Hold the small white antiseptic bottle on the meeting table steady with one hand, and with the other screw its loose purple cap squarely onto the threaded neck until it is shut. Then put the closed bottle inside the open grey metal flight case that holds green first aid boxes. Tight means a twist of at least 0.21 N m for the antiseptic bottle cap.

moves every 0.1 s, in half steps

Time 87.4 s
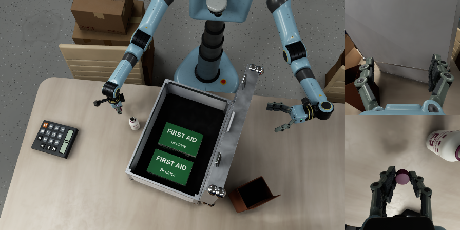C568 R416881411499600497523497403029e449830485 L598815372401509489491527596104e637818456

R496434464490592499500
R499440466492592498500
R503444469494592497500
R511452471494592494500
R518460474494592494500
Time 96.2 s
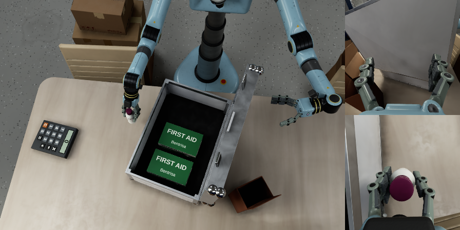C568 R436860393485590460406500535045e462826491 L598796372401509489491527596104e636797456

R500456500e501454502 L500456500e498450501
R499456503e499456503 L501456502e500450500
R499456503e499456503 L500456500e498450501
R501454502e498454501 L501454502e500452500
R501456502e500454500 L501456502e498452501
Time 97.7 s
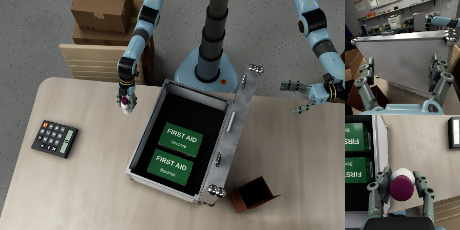C568 R436826393485591460406500535045e463791491 L598762372401509489491527596104e635760456

R501454502e500456500 L500454500e500454500
R500456500e500456500 L500456500e500454500
R498458501e498456501 L499458503e500456500
R499454503e498456501 L499456503e500456500
R499452503e498456501 L501454502e500454500
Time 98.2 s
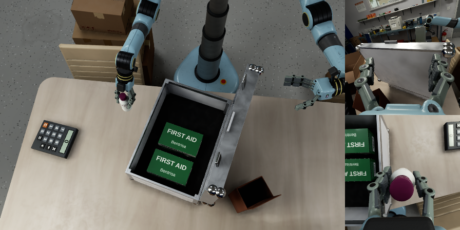C568 R436815393485590460406500535045e463780491 L598751372401509489491527596104e635749456

R501454502e500456500 L501454502e500454500
R500456500e500454500 L501456502e500454500
R501458502e501454502 L501458502e500454500
R501464502e501456502 L501464502e498454501
R501472502e501468502 L499474503e500466500
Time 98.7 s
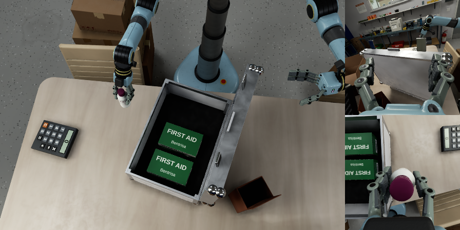C568 R436805393485590460406500535045e463769491 L598741372401509489491527596104e635737456

R501482502e500480500 L498484501e500480500
L500492500
hold
hold
hold
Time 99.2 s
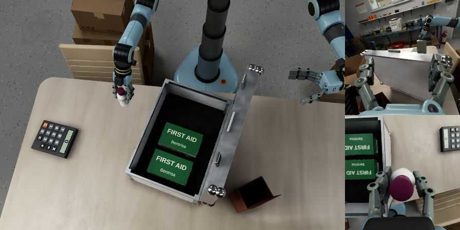C568 R436803393485591460406500535045e463766492 L598739372401509489491527596104e635734456

R519470496497496499500 L476488498497500499500
R538442490495490498500 L449476492496500497500
R557414484491486500500 L417464487495500496500
R567402481491484500500 L403458486493500495500
R575392478491482500500 L388454489491500496500
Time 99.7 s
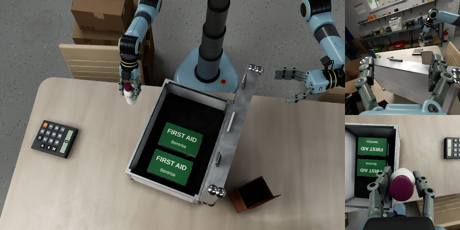C568 R448786390490588454403502525045e467766489 L581732369401511489493531595104e628735454

R578388479490480499500 L386454493492498498500
R577388477488480500500 L383458497
R575388478488482500500 L383462504497496502500
R572386478489482501500 L380468510
R570386477488480500500 L379478518498496505500
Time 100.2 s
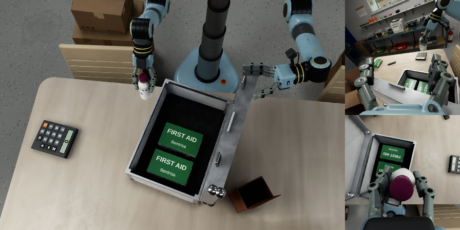C568 R465761384497584445401503511045e476758480 L554724369402511486491534594104e612738453

R569384475488480500500 L380484524501498506500
R567384476490480499500 L382492527502498508500
R564382475488480500500 L385494532505498509500
R564384475488480500500 L393498535508496509500
R566388479488480500500 L413496533508496509500
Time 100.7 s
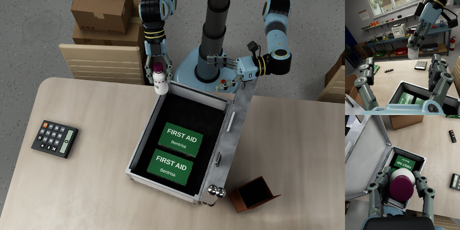C568 R483729377508578438400503491045e483742470 L521722376401505484486530595104e594745458

R569398484489482501500 L435496527505498509500
R570430493493488499500 L468498516
R564464500496494500500 L490498506
R541488504
hold
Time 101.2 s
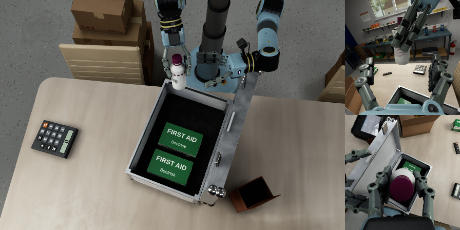C568 R497717375513575435401502483045e492732466 L515721379401502483485528595104e588747461

hold
hold
hold
L482506496500500500476
L463514491
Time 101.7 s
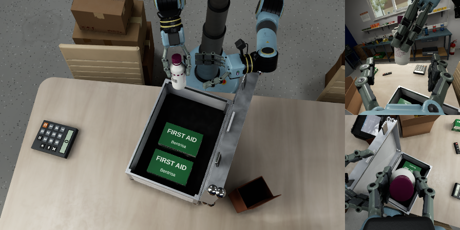C568 R497717375513575435401502483045e492732466 L513722378401502484485528595098e588746461

L443518488
L435516486
L436512488
L441506489
L451502491
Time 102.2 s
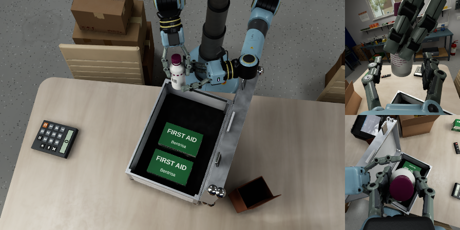C568 R496717375513575435401502484045e492732466 L499726375401502484485528595080e581736459

L458500494
L475500496
hold
L501498502
hold
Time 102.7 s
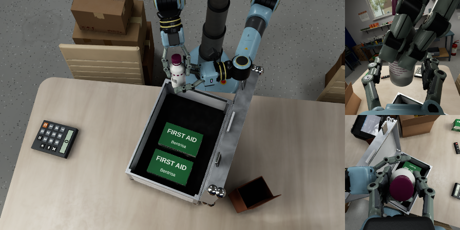C568 R496717375513575435401502483045e492732466 L493726374401502483485528595080e579728457

hold
hold
L498498501500500500460
L501498502500500500460
L501498502500500500460
L501498502500500500461
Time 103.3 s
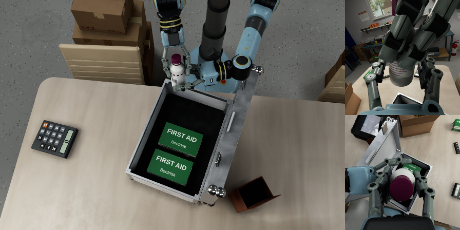C568 R496717375513575435401502483045e492732466 L493726374401502483485528595061e579728458

hold
hold
hold
hold
hold
hold
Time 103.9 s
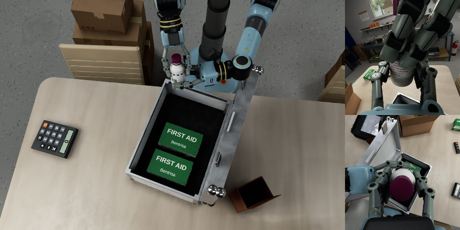C568 R496717375513575435401502484045e492732466 L493726374401502483484527595042e579727457

R500498500500500500527
R499494503
R499472510501498502500
R496448518499492507500 L501498502
R497442520501464530500
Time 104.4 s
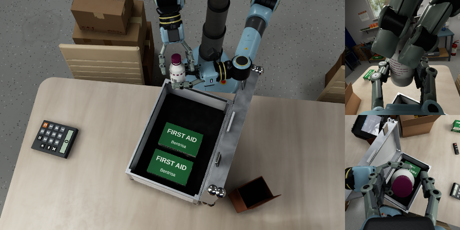C568 R496712377513576436402501481072e492729465 L493726374401502484485527595042e579728457

R498456517503434554500
R500472512504414569500
R499484507503406571500
R499488507504400569500
R499488507505398566500
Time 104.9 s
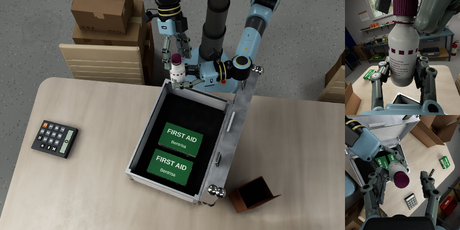C568 R496705379512584447450459424072e491715463 L493726374401502483485527595042e579728458

R499490507504396564500
R501494506504394560500
R501494506506392556500
R500496504507390553500
R500496504507388549500
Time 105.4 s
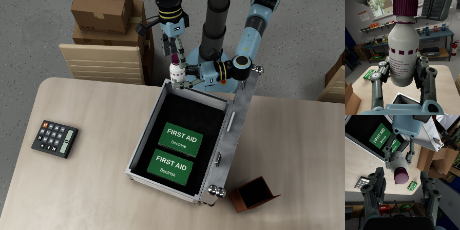C568 R495704380509592461542461418072e491701463 L493726374401502483485527595042e579728458

R500498504506392543500
R500496504505410534500
R500498504504434523500
R500496504502464512500
R499498503500486504500
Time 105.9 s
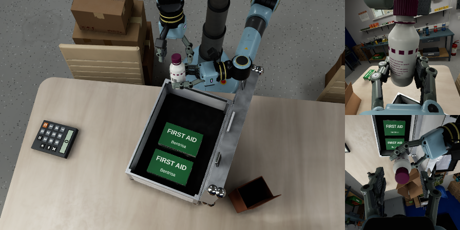C568 R495704381507596473596486475072e491689465 L493726374401502483485527595042e579728457

hold
hold
hold
R501498502500500500460
R501498502500500500460
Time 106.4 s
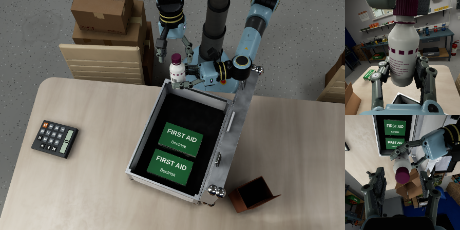C568 R495703381507596473596486476066e491689465 L493726374401502483485527595042e579728457

R501498502500500500460
R501500502500500500461
hold
hold
hold
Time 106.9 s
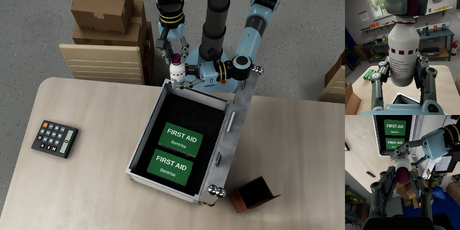C568 R495704381507596473596486476028e491688465 L493726374401502483485527595042e579728457

hold
R501500502
R501502502
R500504500
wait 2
R501500502
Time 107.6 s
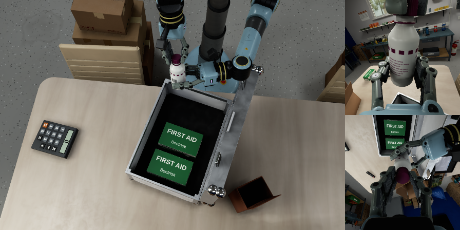C568 R495704381507596473596486476028e491688465 L493726374401502483485527595042e579728457

R501502502500516496500
R501502502502544487500
R500502500504572479500
R500502500508592473500
R501502502508604470500
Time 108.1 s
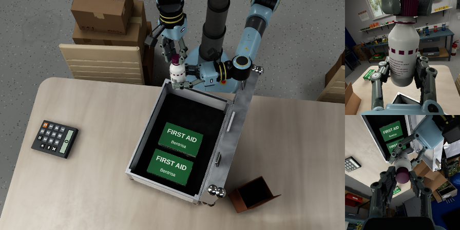C568 R495704381507596473575477438028e491689465 L493726374401502483485527595042e579728457

R501502502507608468500
R503502501507608468500
R503502501507608468500
R503502501507608468500
R501502502507608468500
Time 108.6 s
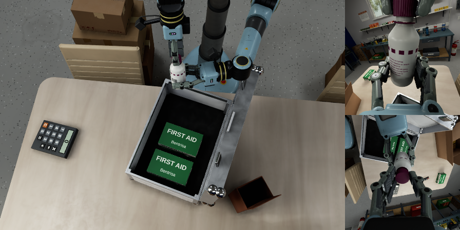C568 R495704381506596473487474404028e492690465 L493726374401502484485527595042e579728457

R500500500509608467500
R500500500509608467500
R501500502507608468500
R501504502507608468500
R503504501507608468500
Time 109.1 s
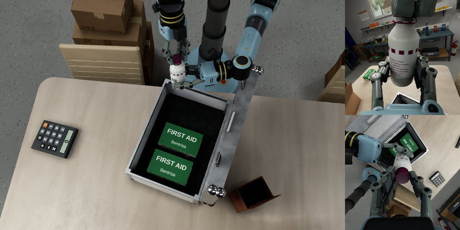C568 R495704381506596473411493455028e492689465 L493726374401502483485527595042e579727457

R502502499506608467500
R501500502506608467500
R501500502506606467500
R500500500507606468500
R502502499507606468500
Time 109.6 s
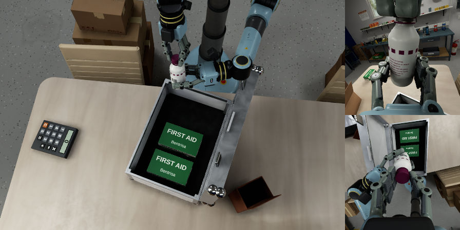C568 R495704381506596473413518546028e492689465 L493726374401503483485527595042e579727457

R502500499507608468500
R502500499505608468500
R500500500505608468500
R500502500504600470500
R500500500504586475500
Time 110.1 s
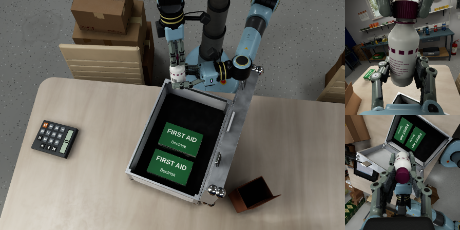C568 R495704381506596474482527595028e492689465 L493726374401502483485528595042e579727457

R500500500503568480500
R502500499503550485500
R499500498500540488500
R499500498501536490500
R499500498501528493500 L500498500498498501500
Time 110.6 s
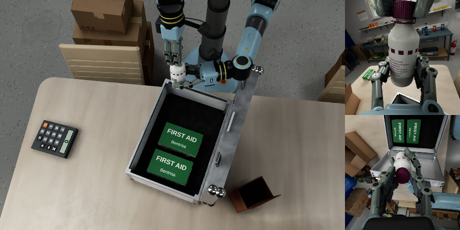C568 R495704381507596474535522591028e491689465 L493726374401503484486527595042e579727457

R499500498500514496504
R500500500497506499500
hold
hold
hold
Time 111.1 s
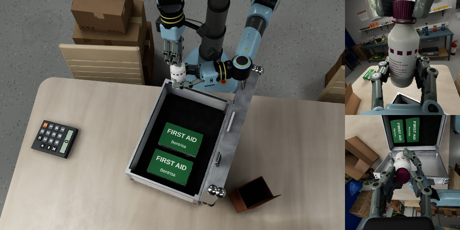C568 R496704381507596473541522589028e492690465 L493726374401502484485527595041e579727457

hold
R497500499501516497500
R497502499503542489500
R497500499504566482500
R497500499504576479500
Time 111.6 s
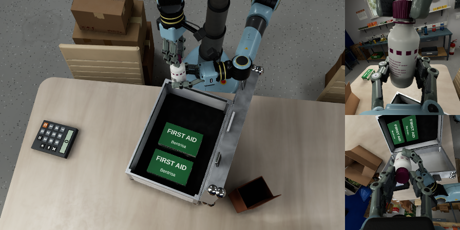C568 R496704381507596473562517577029e492689465 L493726374401503485486527595041e579726457

R497500499504564482500
R500502500501540490500
R500500500500522496500
R500500500500516496500
R499500498500516496500
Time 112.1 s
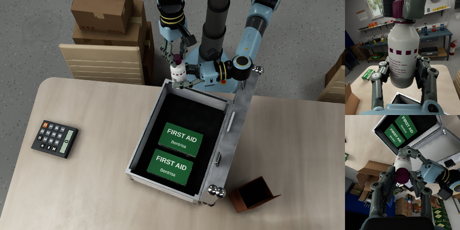C568 R496704381507596473584509554029e492689465 L493726374401503485486527595041e579726457

R498502501500516496500
R498502501502518495500
R498502501503524494500
R498500501503526494500
R498500501500518496500
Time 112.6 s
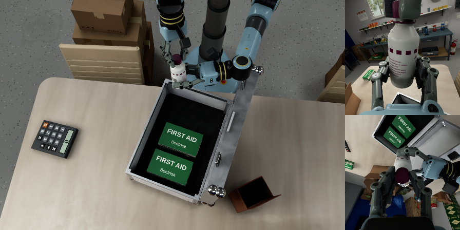C568 R496704380507596474592504538029e492688465 L493726374401502484486528595041e579727457

R498500501499510498500
hold
hold
L502498499498498501530
hold
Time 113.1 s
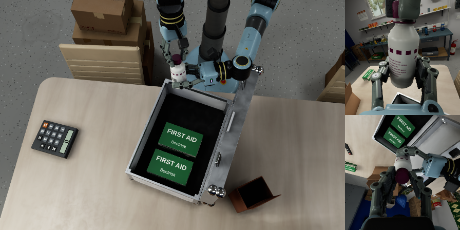C568 R495704381507596473594503535028e492689465 L493726374401503485486527595041e579726457

hold
R501498502
hold
hold
R497496502 L504500503
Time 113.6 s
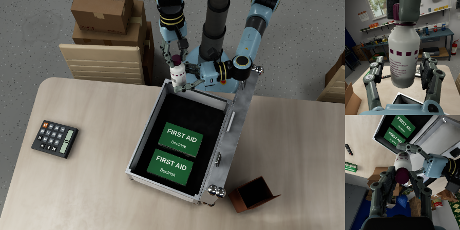C568 R495705380507596473594503534028e492690465 L493726374401502484485528595075e579727457

R472496500500498500500 L525498507
R444500495498494501500 L550498511
R421530487497486502500 L567498513
R416564481494476506500 L570496514
R413594480494468510500 L567498513
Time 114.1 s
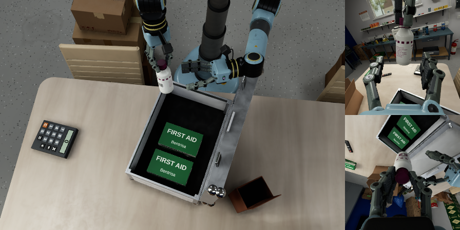C568 R482711378508596472590505543028e484692465 L505725376401502483485528595075e583741460

R418600484493466513500 L559498511
R421606494492464514500 L536498507
R426606503493462516500 L516498505
R431612511493458520500
R436616517494456522500
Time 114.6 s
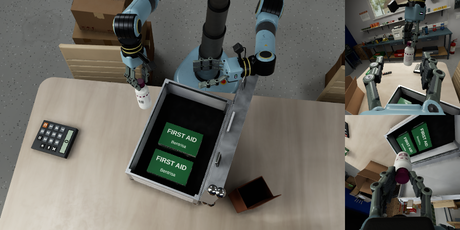C568 R462738377505595469570519569028e474717465 L513726377401502484485528595075e588746461

R450620526495452524500
R463620532496448525500
R483622539497442527500
R500622546499438526500
R519618551498436524500
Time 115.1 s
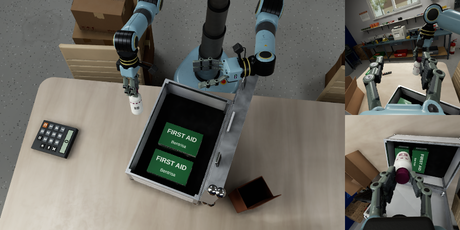C568 R454766384501594466531532590028e469747475 L513726377401502484485528595075e588746461

R536614556497434523500
R552606560496434518500
R565598562495434516500
R574590566494436515500
R580582572493438513500
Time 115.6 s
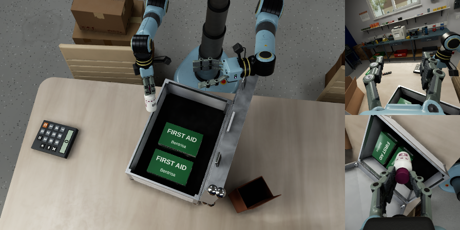C568 R467796400505593463466536587028e475773493 L513726377401502484485528595075e588746461

R584572576493440508500
R586566580492442507500
R588558583490442506500
R586556583491446508500
R567574554502462508500
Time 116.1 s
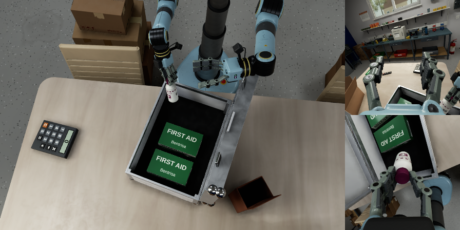C568 R487811418516591461429538559028e487788516 L513726377401502484485528595075e588746461

R547598517515478510500
R527610487526490513500
R518606474527498515500
R516594471528500517500
R515586473527502515500
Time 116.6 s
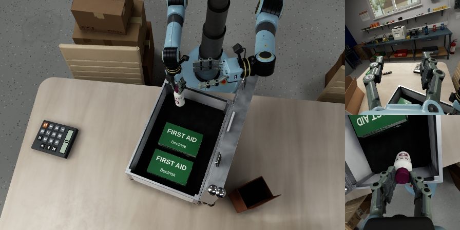C568 R496836419512597479418522553028e497785509 L513726377401502484485528595075e587746461

R513576474524502514500
R510570476520502512500
R509560479515500510500
R506550485511500508500
R502528492507502505500
